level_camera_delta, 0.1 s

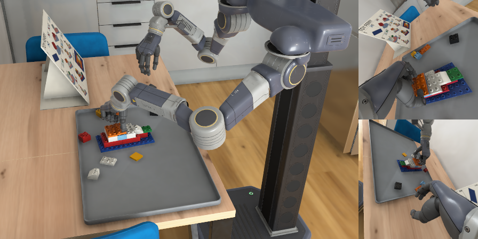R -96 765 1554, 0 100 0, -51 0 -86, 36, tips 15 21 124, 23 73 126, 6 72 126, -10 40 66, -21 39 60. L -191 842 1258, 0 100 0, 49 0 -87, 22, tips 16 -21 106, 16 -73 108, 6 -43 74, -10 -40 66, -21 -39 59. Base. Camera 907, 1 54 84, 100 -2 0

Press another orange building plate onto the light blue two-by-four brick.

R500500500500500500499t500500500i500500500m500500500r500500500l500500500 L500501501500517500499t500500500i500500500m500500500r500500500l500500500
